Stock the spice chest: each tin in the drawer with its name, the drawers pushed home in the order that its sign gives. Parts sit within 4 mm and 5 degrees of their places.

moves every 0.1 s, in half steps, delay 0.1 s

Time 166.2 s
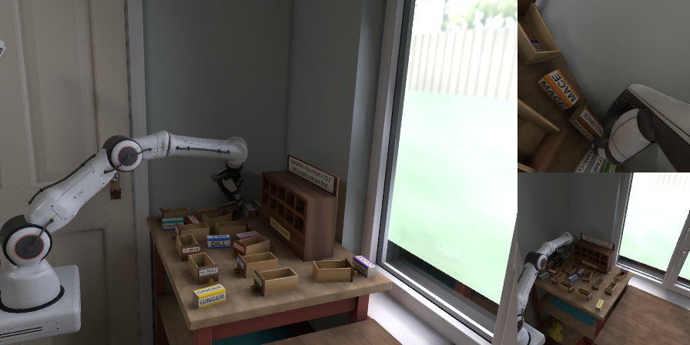C514 R484630665534591523444500583016t521540676i522591678m509562597r486557587l470557578e400563565

R488420446501530494500
R481436436503534494500m500500496r500501496l500501497
R478458432503534496500
R474474431501534496500m500501497r500502498l500501498
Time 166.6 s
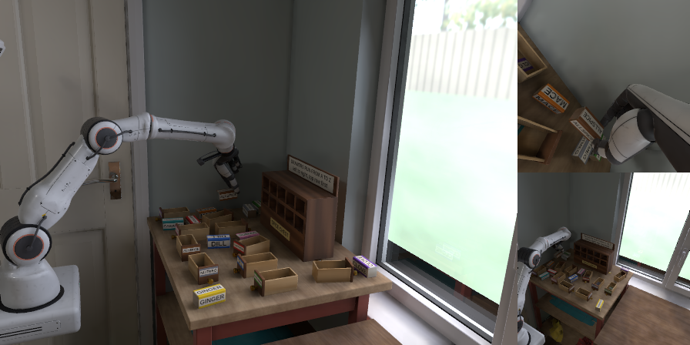C514 R482612652543589516466500594016t521539676i522591678m509562592r486558582l469558574e383544552

R473486427499536494500
R471490427499536494500m500502498r499502499l500501499
R471496427499536494500
R471498427499536494500
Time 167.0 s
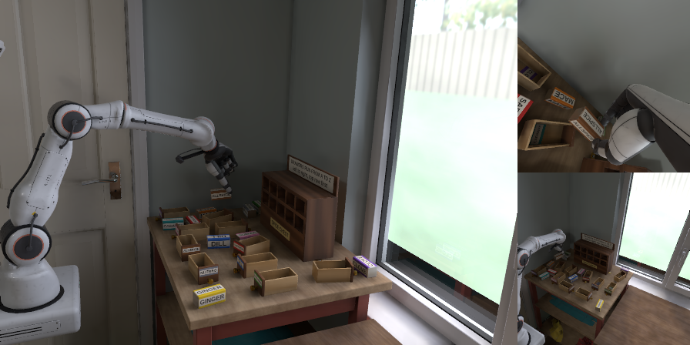C514 R477610636549587504493499600017t521539676i522591678m509564589r486560580l469560573e366534540

R472496429499536494500
R472496429497536495500
R474496429497536495500
R476496430495536495500
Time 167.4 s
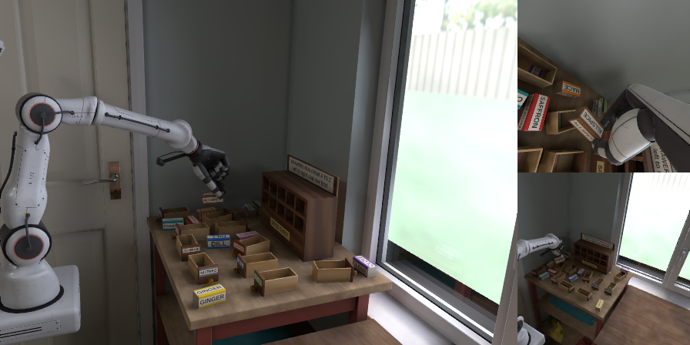C514 R471609619552585491520498598017t521539676i522591678m509564589r485560580l468560572e352530530

R476496432495534495500
R476496434495534495500
R476496432495536495500
R478496428495538495500
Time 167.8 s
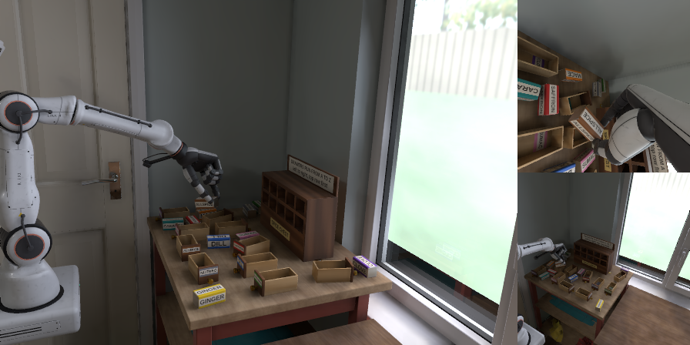C514 R465609604550583477545498589017t521539676i522591678m509564589r485560580l468560572e342530523

R478496428495538495500
R479494426493538495500
R480494428493538495500
R480496428492538497500
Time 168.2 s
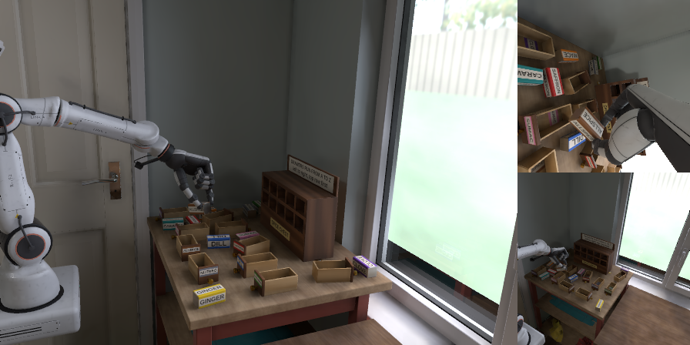C514 R460608587545581462567498574017t521540676i522591678m509564589r485560580l468560572e336530517

R481498426492538497500
R480502428492538497500
R484508435492536497500
R485518439492536499500
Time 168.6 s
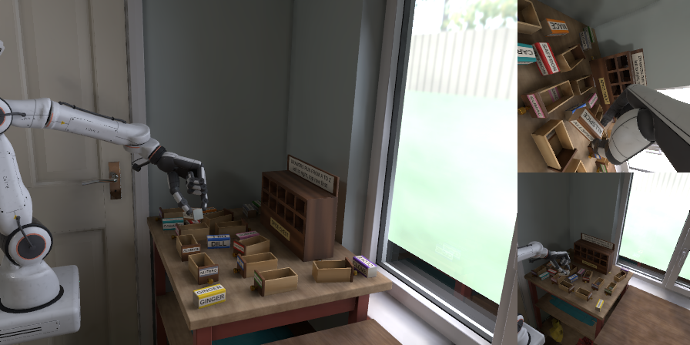C514 R456608573536579450583497556017t521540676i522591678m509564589r485560580l468560572e334531515

R490524456494528499500
R495530477494518499500
R499522492494510501500
hold
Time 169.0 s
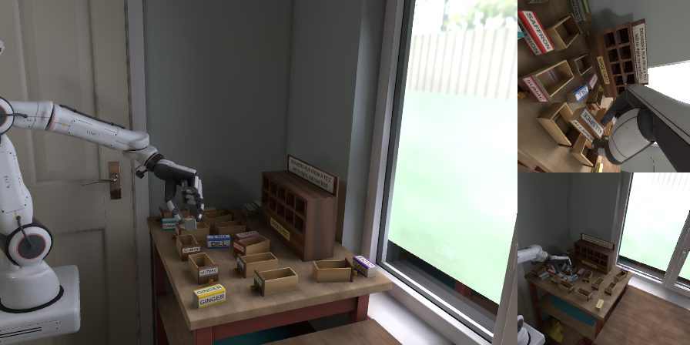C514 R453615563525577442593498538017t521540676i522591678m509564589r485560580l468560572e336530517

hold
R500498498
hold
hold
hold
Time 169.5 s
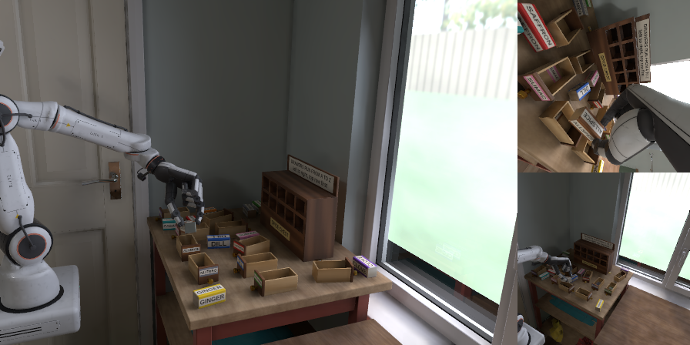C514 R453615563524576440593499537017t521540676i522591678m509564589r485560580l468560572e337530517

R500500500
hold
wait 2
R498520500500502500500
R496540499498502500500
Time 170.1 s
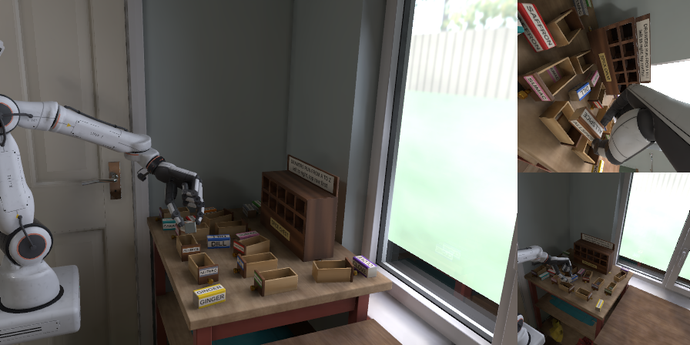C514 R453615563524576440593499537017t521540676i522591678m509564589r485560580l468560572e337530517

R498550500
R500546500
R500538498
R498526498
